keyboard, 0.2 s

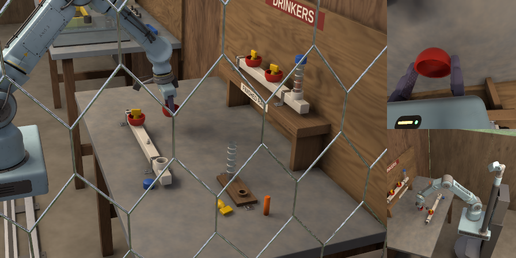R -77 701 1607, 14 99 4, -27 0 96, 57. Base. Camera 787, 1 44 90, 100 -1 0

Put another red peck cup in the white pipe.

> a15 r9 s51 e1 x4
